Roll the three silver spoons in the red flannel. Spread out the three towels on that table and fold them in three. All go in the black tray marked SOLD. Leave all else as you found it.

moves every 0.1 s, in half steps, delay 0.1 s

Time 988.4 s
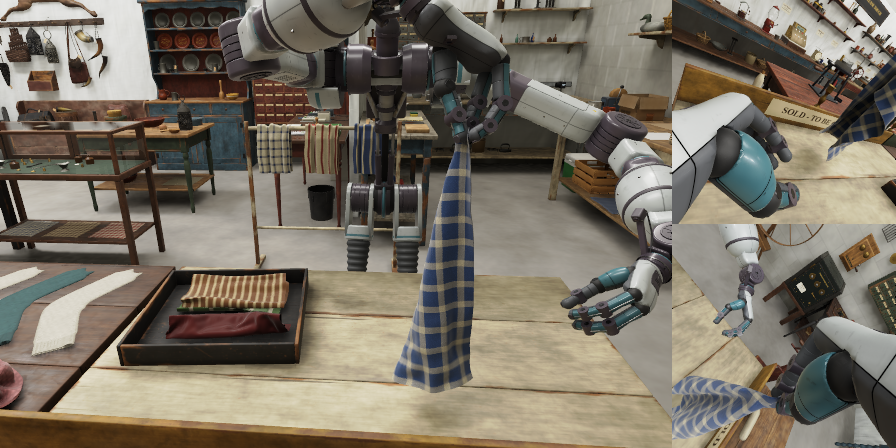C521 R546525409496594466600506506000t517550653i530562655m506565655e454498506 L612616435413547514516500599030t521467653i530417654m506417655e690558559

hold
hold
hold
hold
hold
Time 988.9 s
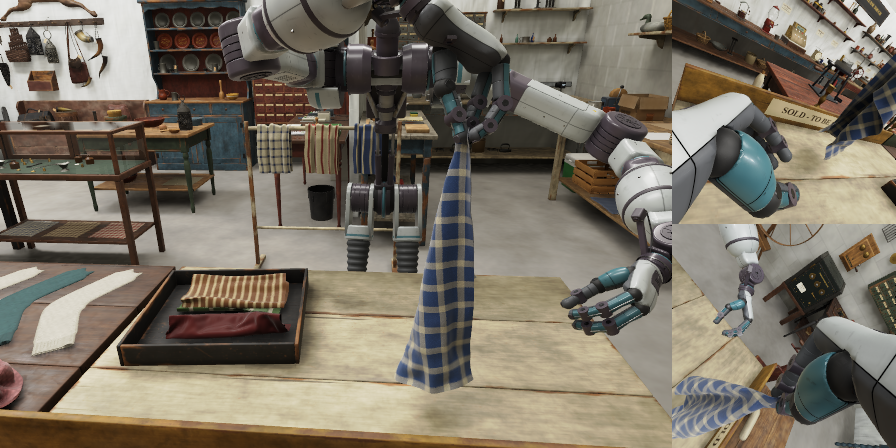C521 R546525409496594466600506506000t517550653i530562655m506565655e454498506 L612616435413547514516500599030t521467653i530417654m506417655e690558559

hold
hold
hold
hold
hold
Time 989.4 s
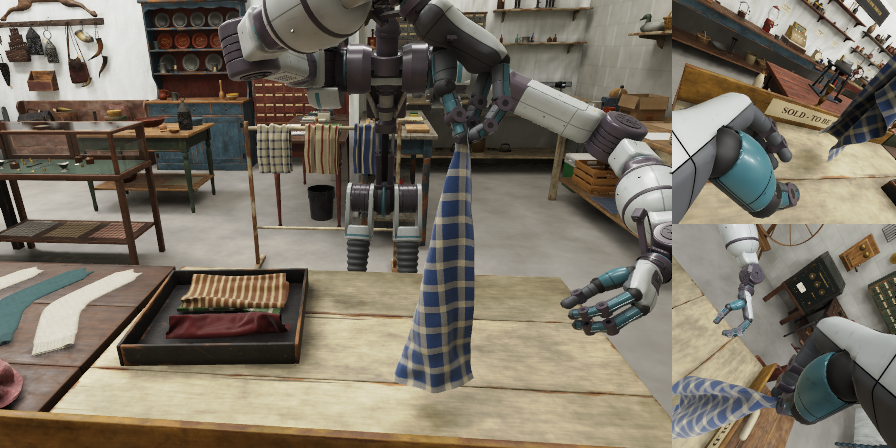C521 R546525409496594466600506506000t517550653i530562655m506565655e454498506 L612616435413547514516500599030t521467653i530417654m506417655e690558559

hold
hold
hold
hold
hold
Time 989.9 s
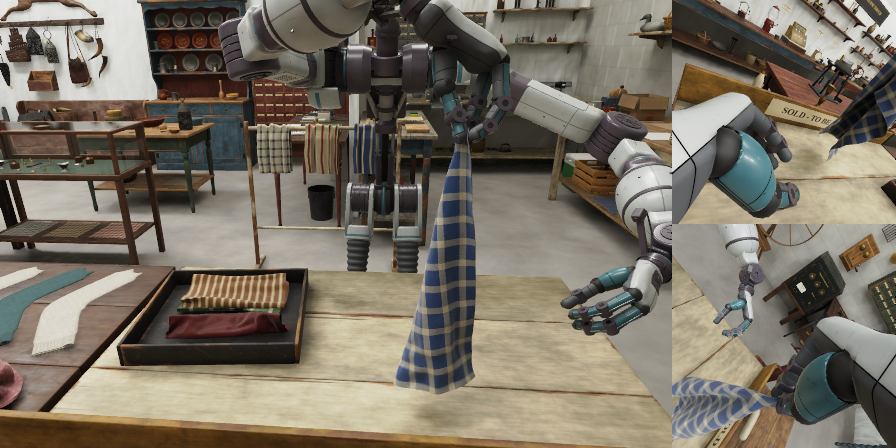C521 R546525409496594466600506506000t517550653i530562655m506565655e454498506 L612616435413547514516500599030t521467653i530417654m506417655e690558559

hold
hold
hold
hold
hold
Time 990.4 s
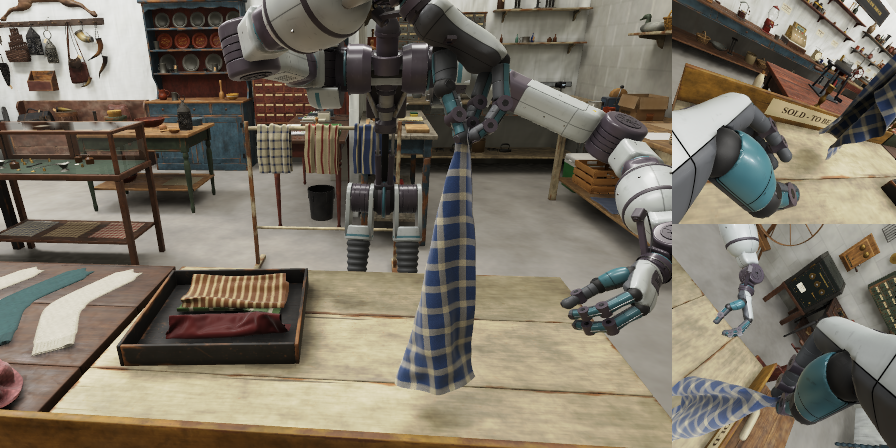C521 R546525409496594466600506506000t517550653i530562655m506565655e454498506 L612616435413547514516500599030t521467653i530417654m506417655e690558559

R499516503 L496500500
R499532503 L492500502e496510502
R497548504 L487502502500502500500e495514504
R495552504e483522502 L486500503e496512502
R496556506e481526502 L484500503e498508501
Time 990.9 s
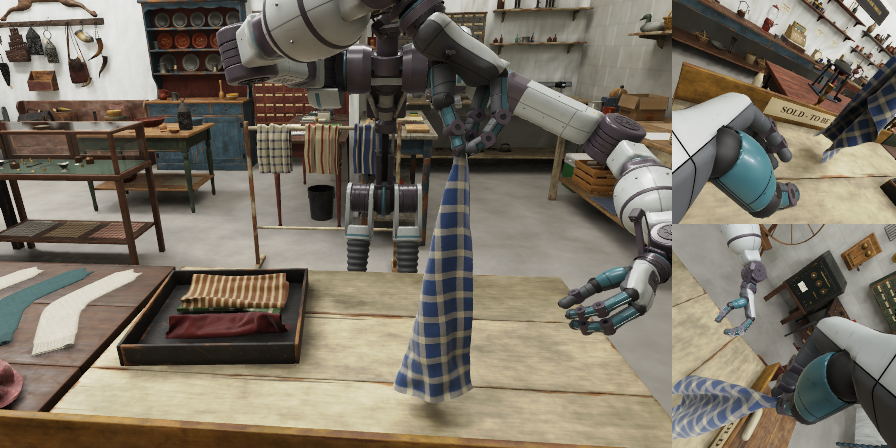C521 R546530410496594466600506506000t517550653i530562655m506565655e453502506 L611616436413547514516500599030t521467653i530417654m506417655e689560559

R499552507e484526503 L483496502500502500500
R498552510e484528503 L482498504
R496548511e484524503 L482500504500502500500
R494540512 L479500503500502500500
R491534518 L479500503500502500500
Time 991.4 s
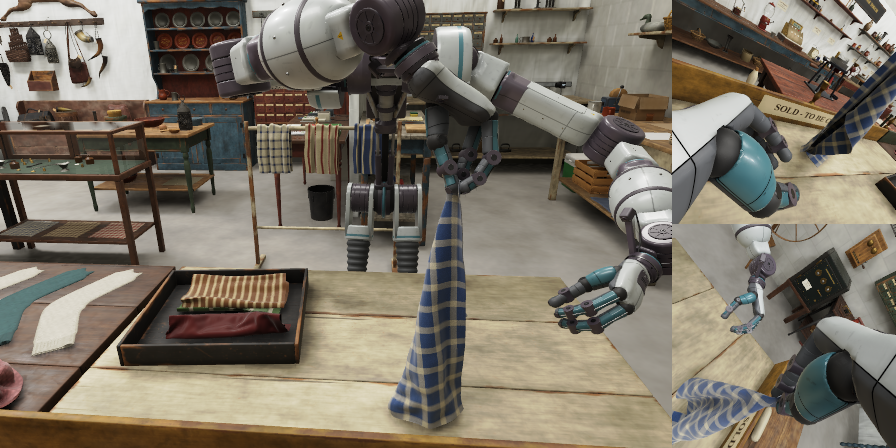C521 R545545412496594466600506505000t517550653i530562655m506565655e448508507 L606616437413547516518500598030t521467653i530417654m506417655e689561559

R485532525 L479500503500502500500
R482532531 L478500504500502500500
R479532539t506514496i500491497 L476500505500502500500
R474530544t506517495i500489496m501494498 L478500504500502500500
R472526547t506519494i499488495m501494497e447510524 L478500504500502500500
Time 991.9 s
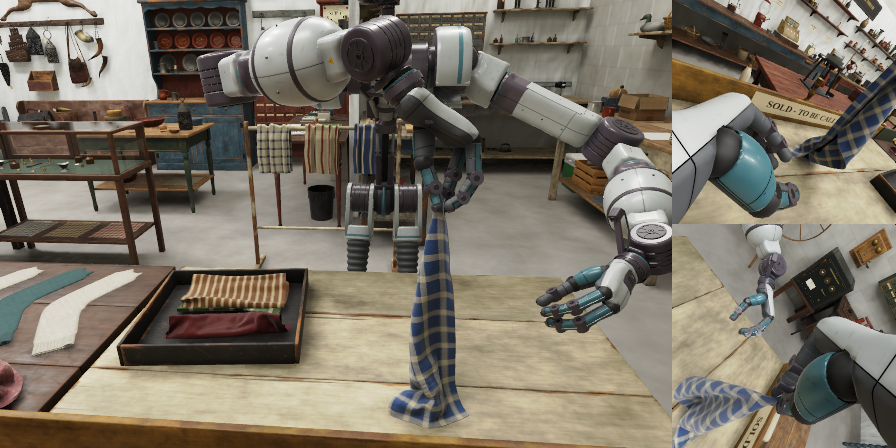C521 R541554419496594466600506505000t517550653i530561655m506565655e439514511 L600616438413547517520500598030t521467653i530417654m506417655e688562558

R471526550t506521492i498486494m501493496e446506526 L478500504500504500500
R471526554t506524491i498485494m500492496e447510528 L478500504
R471526554t507526490i499484493m500491496e448512530 L479500503
R468526553e450512529 L482500504500502500500
R470524552e452512530 L482500504
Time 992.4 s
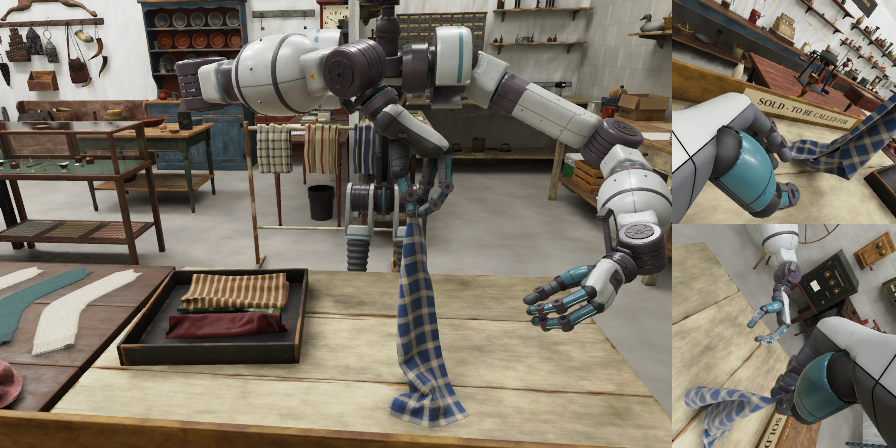C521 R533561433496594465600506505000t517550653i531561654m505565655e424517518 L594616439414547519522500598030t521467653i530417654m506417655e687563556

R471520550m501492496e455510531 L483500502500502500500
R472516547i494486494e459506529 L483498502
R474518544e462508527 L486502503500502500500
R479518539t505523491i495486494m501493496e469508524 L487502504
R482512531t507525490i499484493m501492496e475504521 L489498501
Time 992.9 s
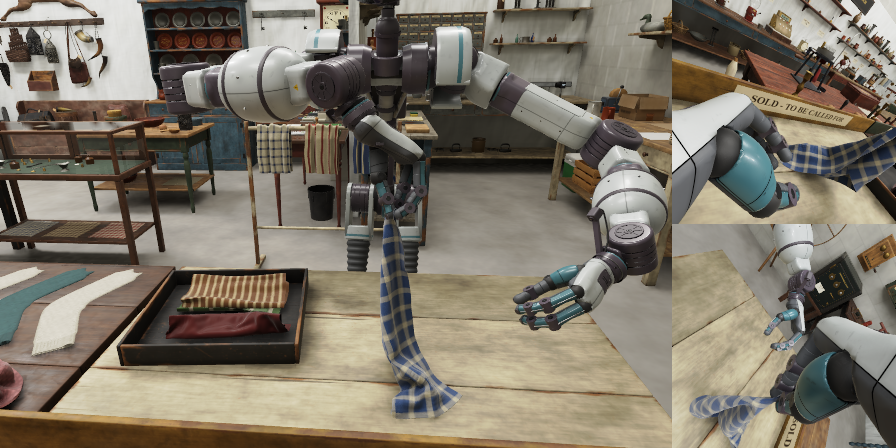C521 R525567446496594465600506505000t517551653i529561654m505564655e412519527 L589616440414547521524500597030t521467653i530417654m506417655e686563555

R485512525i501483493e479504517 L492500502
R492510515t508519494i503487495m501494497 L494502501
Rt507512497i504491497m501496498
hold
hold
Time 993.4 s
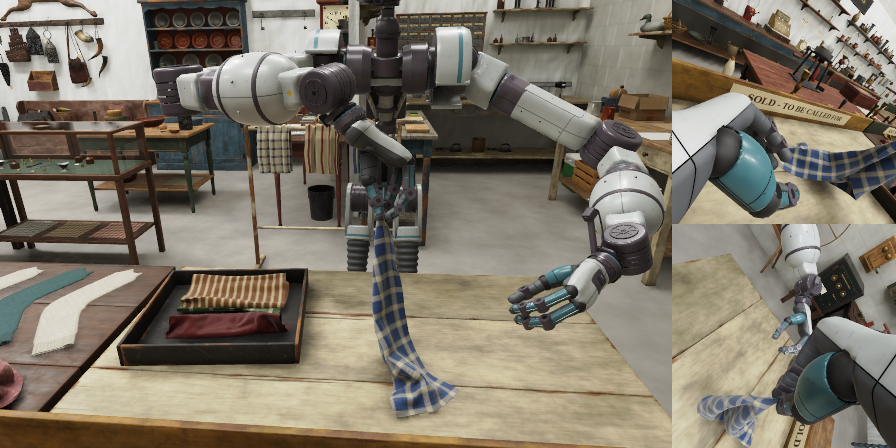C521 R522570452496594466600506506000t516550653i528561654m506565655e407520530 L587616441414547521524500597030t521467653i530417654m506417655e685564555

hold
hold
hold
hold
hold
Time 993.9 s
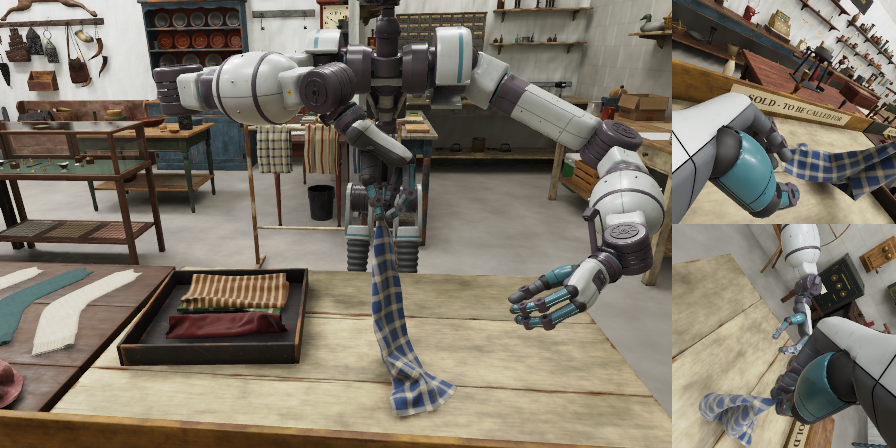C521 R522570452496594466600506506000t517549654i530560654m506565655e408520530 L587616440414547521524500597030t521467653i530417654m506417655e685564555

hold
R501500502497496493500 L502500499500502500500
R502500504490490485500
R502500504488488479500t506515495i499492497m500495497 L501500497500502500500
R502500504486486476500t506514496 L501498497500504500500
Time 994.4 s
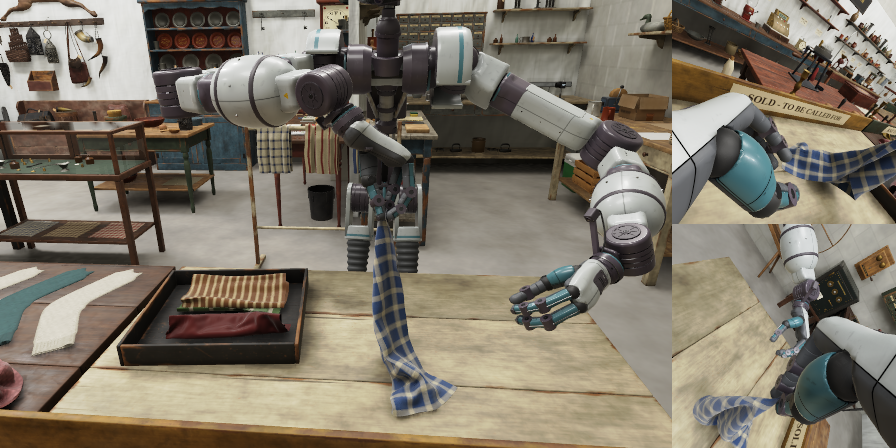C521 R523570452502593463600501509000t517549654i530560654m506565655e406523532 L588616440414547522525500597030t521467653i530417654m506417655e685564554

R503502505485484474500t506515495
R504502505484482472500t506517494i499490496m500494497 L503502496500504500500
R506500504483480475500t506520494i499489496m500493497 L505502496
R506502504482480477500t507522493i499487495e490548525 L503500496500504500500
R506502504481482485500t507520493i498489495 L503500496500504500500
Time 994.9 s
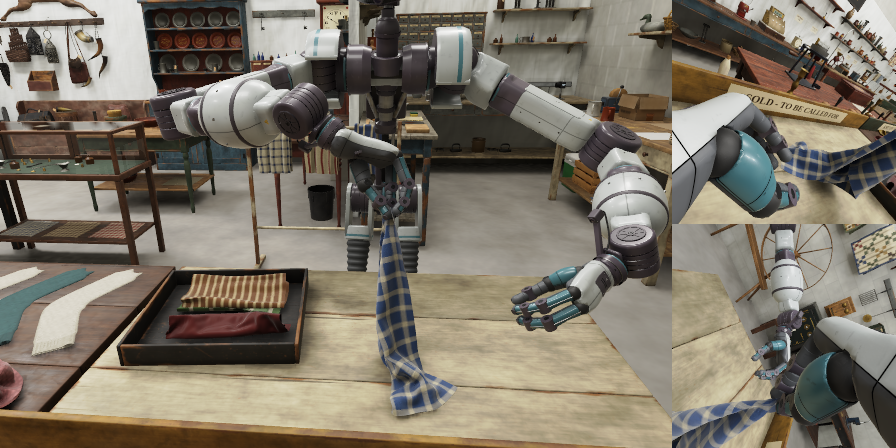C521 R525569453527584453596482524000t517549653i530560654m506565655e400537540 L588616440415547524527500596030t521467653i530417654m506417655e684564553

R509500505481482489500t506522492i498488495m501493496 L505500496500504500500
R512502507482480495500t505515495i498491496m501495497 L505500496500504500500
R512502506482478500500t506513496i499492497m501496498 L503500496500504500500
R513500505481476502500 L503500496500504500500
R514502506481474502500 L505502496500504500500
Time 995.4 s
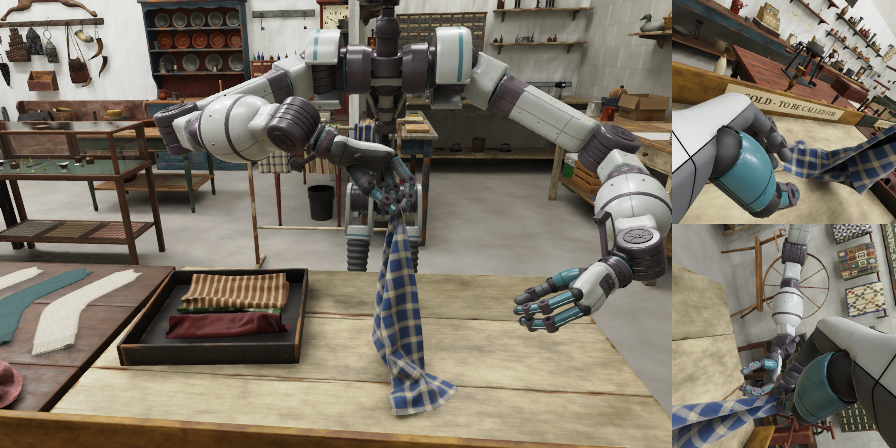C521 R528569454545571446586480546000t517550653i531561654m506565655e401545543 L589616439416547528531500595030t521467653i530417654m506417655e682565551

R514500506481474502500 L504500494500506500500
R512502507481474502500 L504498494500506500500
R512502507483474502500e516506488 L505500496500504500500
R514500506484476503500 L503502496500504500500
R513498505487478506500 L505500496500506500500
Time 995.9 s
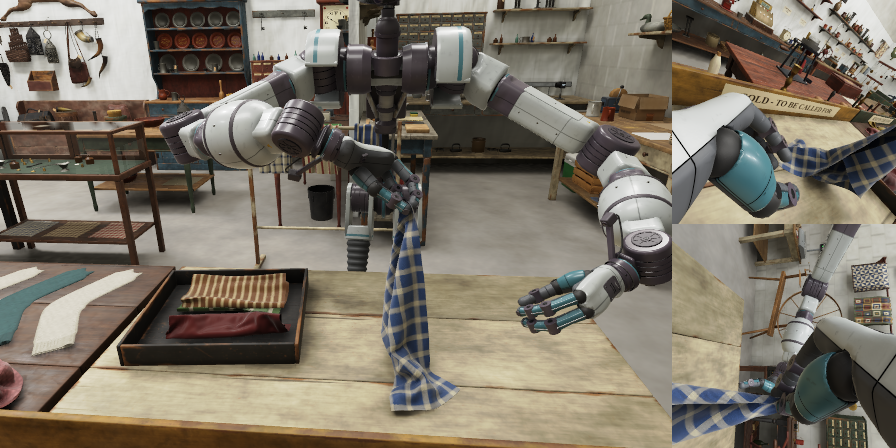C521 R532569456557563447572492569000t516550653i530561654m506566655e405550540 L590616438417547531536500593030t521467653i530417654m506417655e680566549

R512502506488480508500 L505500496
R513500505487482511500 L504500494500504500500
R512500507487484515500 L504500494500506500500
R512500507488486517500t507514496i499492497m500494498 L503500496500506500500
R514498506488486517500t506513496m500495498 L503500496500504500500
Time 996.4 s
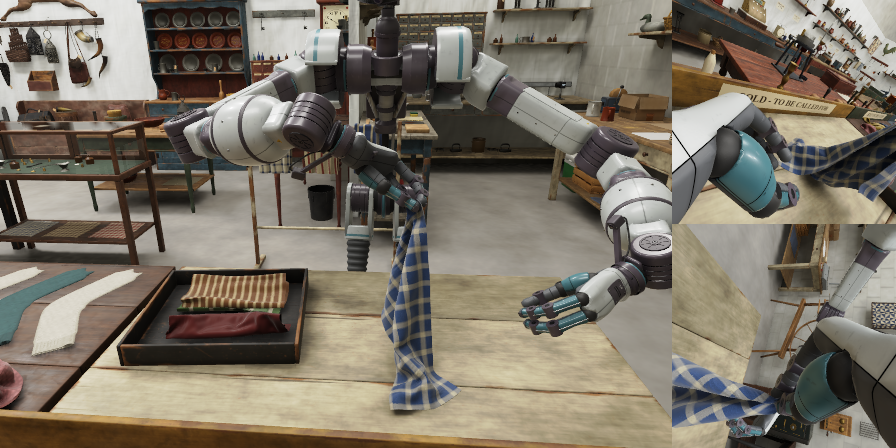C521 R536569458561561450558507581000t516550653i530560654m506566655e409548535 L591616436419547535540500592030t521467653i530417654m506417655e678566546

R514498506488486517500 L505500496500504500500
R512498507489486519500t507513496i500493497 L505500496500506500500
R511500508489486519500 L504500494
R512498507490486516500t507515496i500493497 L502500495499504498500
R511498508492486515500t507514496i499494498e516470479 L503500496499504498500
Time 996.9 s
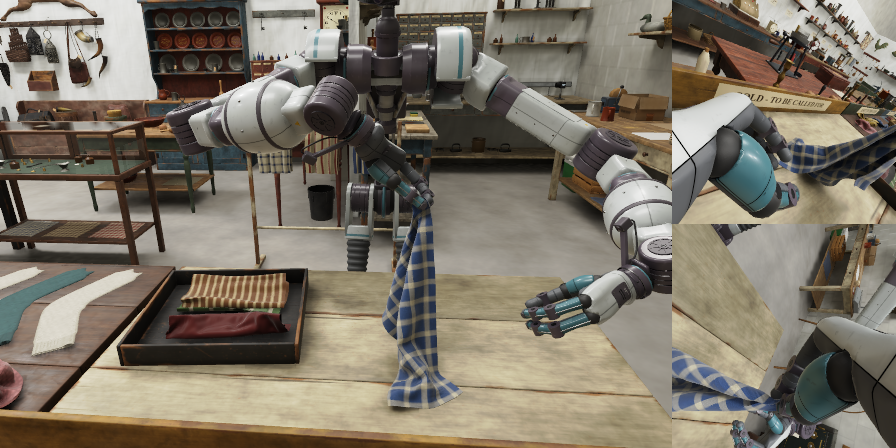C521 R540569459558566451545525586000t515549653i530559654m505565655e414542529 L592616435420547539544500590030t521467653i530417654m506417655e676567543

R511496508493486517500 L503500496500504500500
R512498510493486517500t507515496 L503500496500504500500
R513500509494484516500 L503500496500504500500
R511500508495484518500t507514497 L503500496500504500500
R511500508495484518500t507515495 L503500496500504500500
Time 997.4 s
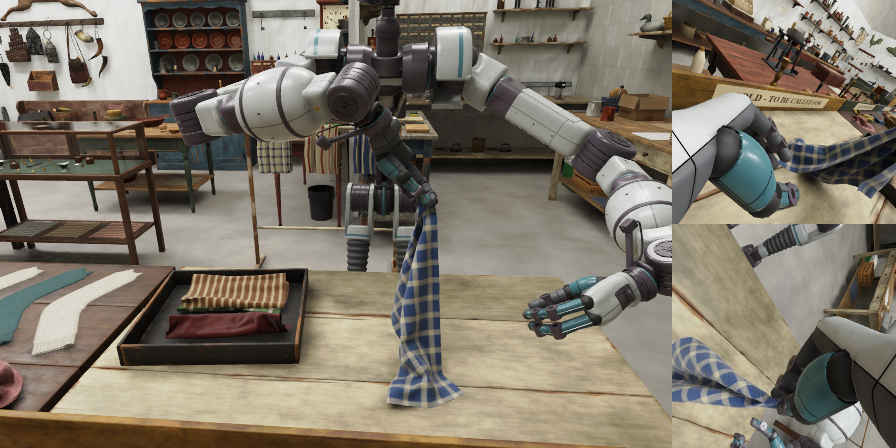C521 R542569462554570454528537589000t515550653i530559654m505566655e419535524 L593616434422547542547500588030t521467653i530417654m506417655e674567541

R511500508495486518500t507513496 L503498496502504499500
R512500510496486515500 L503500496502504499500
R509498509495488513500
R508498507497488512500 L502502499500502500500
R506498508499490512500 L501498497
